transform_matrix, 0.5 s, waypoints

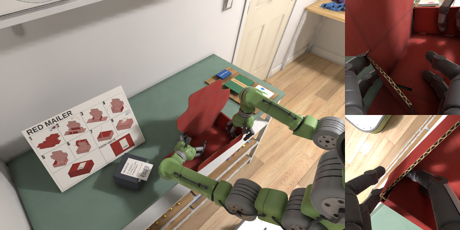R 462 -94 829, -1 2 -100, 73 68 1, 22, tips 18 -35 146, 18 3 144, -18 39 147, -18 -26 145. L 575 90 834, 31 -89 -33, -95 -29 -10, 72, tips 19 44 147, 18 -43 147, -18 -44 146, -18 44 147. Base. Camera 149 587 1703, 52 -44 -73, -64 -76 0
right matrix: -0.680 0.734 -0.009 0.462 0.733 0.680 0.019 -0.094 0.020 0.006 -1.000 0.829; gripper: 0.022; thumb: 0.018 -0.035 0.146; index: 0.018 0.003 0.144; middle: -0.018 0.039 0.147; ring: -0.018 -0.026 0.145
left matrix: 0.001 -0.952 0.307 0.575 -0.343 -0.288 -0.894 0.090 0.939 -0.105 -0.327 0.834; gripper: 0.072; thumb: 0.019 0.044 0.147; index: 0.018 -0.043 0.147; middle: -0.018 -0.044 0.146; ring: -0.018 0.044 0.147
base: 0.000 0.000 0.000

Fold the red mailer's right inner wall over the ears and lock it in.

right matrix: -0.678 0.735 -0.013 0.463 0.735 0.678 0.017 -0.094 0.022 0.002 -1.000 0.828; gripper: 0.000; thumb: 0.018 -0.021 0.144; index: 0.018 -0.014 0.138; middle: -0.018 0.015 0.142; ring: -0.018 -0.009 0.142
left matrix: -0.024 -0.950 0.312 0.571 -0.370 -0.281 -0.885 0.090 0.929 -0.136 -0.345 0.818; gripper: 0.069; thumb: 0.018 0.044 0.147; index: 0.018 -0.040 0.146; middle: -0.018 -0.043 0.146; ring: -0.018 0.036 0.147
